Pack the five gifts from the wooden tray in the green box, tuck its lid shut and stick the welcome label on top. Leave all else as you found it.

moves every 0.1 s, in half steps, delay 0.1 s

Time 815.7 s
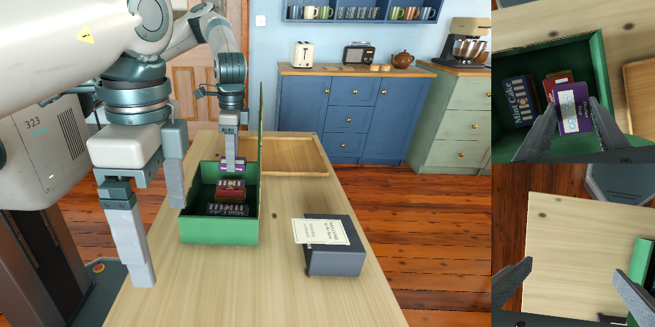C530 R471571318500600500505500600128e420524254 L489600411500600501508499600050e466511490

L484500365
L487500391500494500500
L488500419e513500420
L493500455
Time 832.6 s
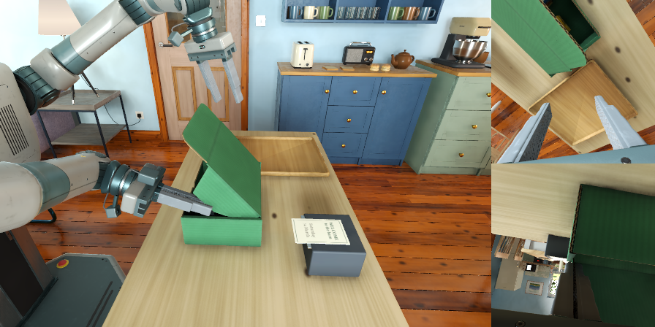C530 R480601370593536497503501600002e416542295 L487558438526596514417515553070e415497493

L492492348477444523509e540534342
L488498344477446523500e532540343
L483504359480454520500
L475514388486466514500
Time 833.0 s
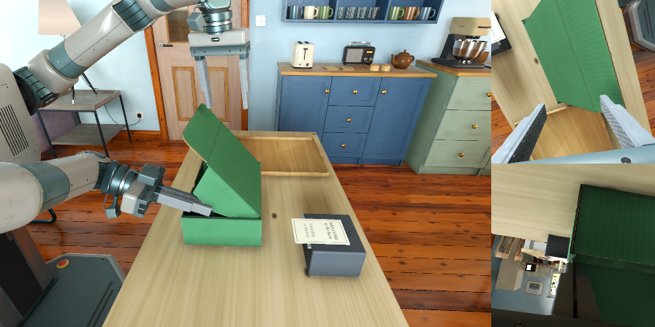C530 R480601370593536497503501600002e416542295 L487556413507600506402506521086e421501467

L467522425491480507500
L460528454
L459532473
L460538485
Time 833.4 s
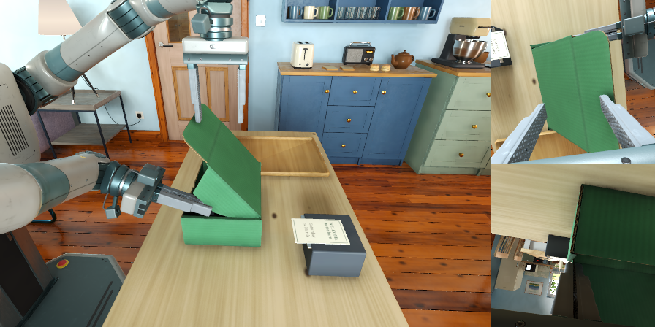C530 R480601370593536497503501600002e416542295 L483559398500600500400500505086e422504457

L463546490
L469552496
L476558499e509514521
L486560502
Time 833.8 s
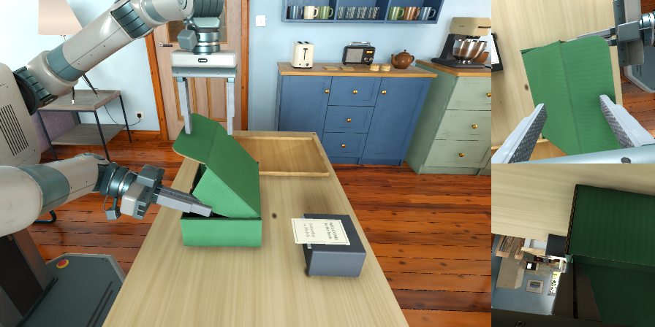C530 R480601369594534497503500600002e416543295 L477565395500600500400500505086e423505461

L494562503500500500495
L502560502500500498500
L512558503499500492487
L516552502499500478500
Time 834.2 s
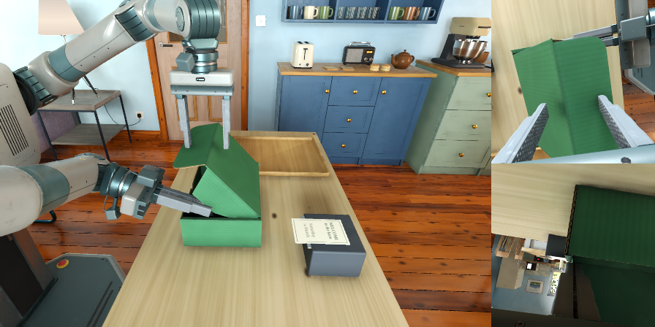C530 R480601369594535497503501600002e416542295 L476576395500600500400500505068e425508464

L520540502498500464490
L518532502499500456500e484472534
L512526503499502456492e481468528
L513520505498502464500e484472518
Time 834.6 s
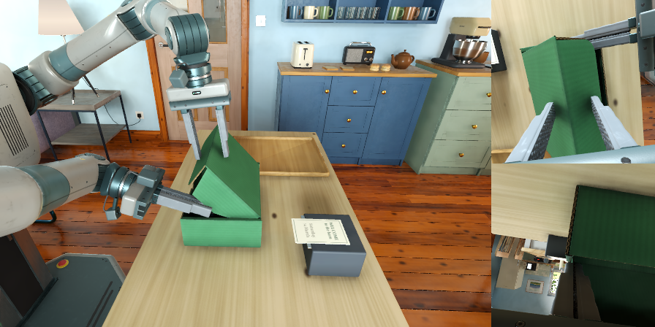C530 R480601369594535497503501600002e416543295 L479580395516599499401516504058e423505468

L506518503499502474500e491484509
hold
hold
hold
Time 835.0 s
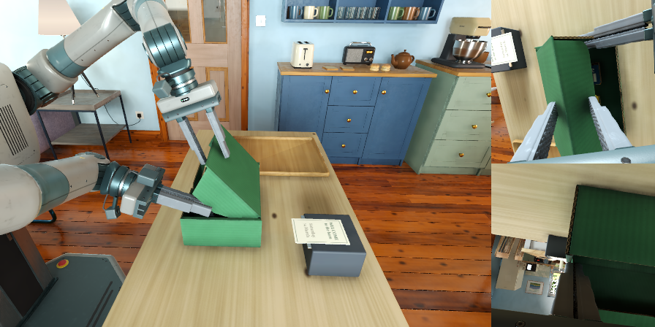C530 R480601369593535497503501600002e416542295 L481582395534594498406534504051e420500471

hold
R498494502500500498520
hold
R498496502498500498500 L500506504
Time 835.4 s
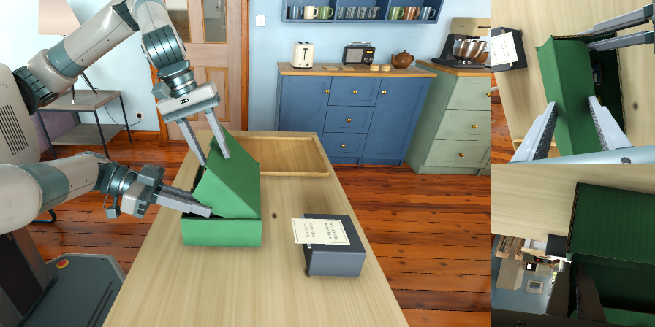C530 R480600370594535497503500600021e416542295 L481583395534594498406534504051e420500471

R498502500
R496502500
R486500500
R470500500500502500500
